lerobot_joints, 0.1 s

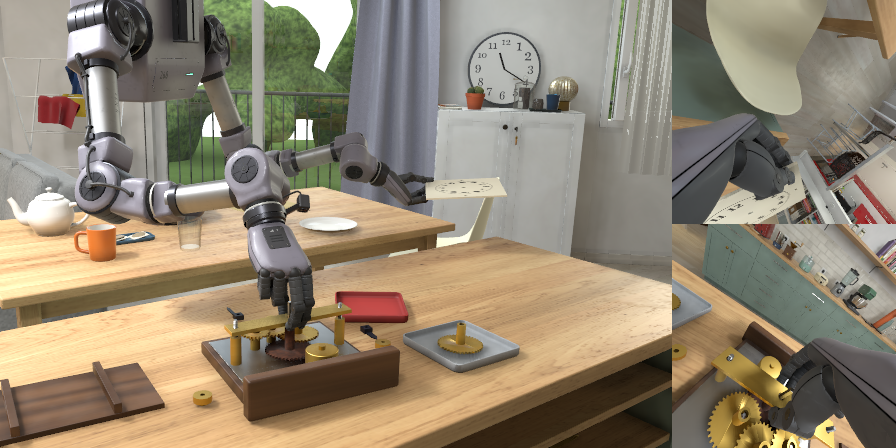R joints 13 27 88 1 -76 47, 522 -522 935, 0 0 -100, 68 -73 0, 27, tips 15 25 124, 22 67 125, 5 67 126, -12 41 57, -27 39 52. L joints 11 10 96 155 50 38, 626 349 998, 86 46 22, -19 -11 97, 0, tips 15 -40 124, 21 -52 125, 5 -53 125, -11 -53 121, -29 -52 108. Torso joints 536. Base. Camera 812 -1417 1301, -23 94 -23, 97 25 2
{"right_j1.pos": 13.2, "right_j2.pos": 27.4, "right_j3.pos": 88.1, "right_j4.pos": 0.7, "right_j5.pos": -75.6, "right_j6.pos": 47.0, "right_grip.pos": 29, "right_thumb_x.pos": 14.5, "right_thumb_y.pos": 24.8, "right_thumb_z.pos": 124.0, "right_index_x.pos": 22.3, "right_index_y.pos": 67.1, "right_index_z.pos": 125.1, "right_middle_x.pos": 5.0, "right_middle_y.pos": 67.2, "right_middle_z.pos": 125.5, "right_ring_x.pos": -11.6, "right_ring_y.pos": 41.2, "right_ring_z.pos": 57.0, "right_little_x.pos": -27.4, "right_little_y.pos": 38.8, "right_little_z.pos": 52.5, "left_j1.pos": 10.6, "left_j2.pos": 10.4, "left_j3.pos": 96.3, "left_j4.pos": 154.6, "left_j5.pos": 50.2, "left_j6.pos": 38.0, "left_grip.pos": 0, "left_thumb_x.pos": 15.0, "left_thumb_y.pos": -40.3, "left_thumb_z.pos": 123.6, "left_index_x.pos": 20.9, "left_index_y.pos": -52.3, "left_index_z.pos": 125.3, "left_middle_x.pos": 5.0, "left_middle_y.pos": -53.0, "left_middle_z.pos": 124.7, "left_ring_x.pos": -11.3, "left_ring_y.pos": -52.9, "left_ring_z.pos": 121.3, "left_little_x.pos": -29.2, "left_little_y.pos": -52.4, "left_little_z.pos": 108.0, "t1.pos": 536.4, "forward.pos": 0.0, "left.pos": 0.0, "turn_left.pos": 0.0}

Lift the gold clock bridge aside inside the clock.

{"right_j1.pos": 14.0, "right_j2.pos": 28.9, "right_j3.pos": 91.1, "right_j4.pos": 2.2, "right_j5.pos": -79.4, "right_j6.pos": 46.7, "right_grip.pos": 13, "right_thumb_x.pos": 15.8, "right_thumb_y.pos": 38.1, "right_thumb_z.pos": 120.9, "right_index_x.pos": 22.3, "right_index_y.pos": 60.2, "right_index_z.pos": 123.3, "right_middle_x.pos": 5.0, "right_middle_y.pos": 60.1, "right_middle_z.pos": 123.1, "right_ring_x.pos": -11.5, "right_ring_y.pos": 41.6, "right_ring_z.pos": 56.6, "right_little_x.pos": -27.3, "right_little_y.pos": 39.2, "right_little_z.pos": 51.6, "left_j1.pos": 10.6, "left_j2.pos": 10.5, "left_j3.pos": 96.3, "left_j4.pos": 154.6, "left_j5.pos": 49.9, "left_j6.pos": 38.4, "left_grip.pos": 0, "left_thumb_x.pos": 27.0, "left_thumb_y.pos": -90.3, "left_thumb_z.pos": 84.6, "left_index_x.pos": 17.9, "left_index_y.pos": -22.4, "left_index_z.pos": 106.3, "left_middle_x.pos": 5.0, "left_middle_y.pos": -39.8, "left_middle_z.pos": 117.6, "left_ring_x.pos": -11.3, "left_ring_y.pos": -45.5, "left_ring_z.pos": 118.1, "left_little_x.pos": -31.2, "left_little_y.pos": -50.9, "left_little_z.pos": 108.0, "t1.pos": 536.7, "forward.pos": 0.0, "left.pos": 0.0, "turn_left.pos": 0.0}
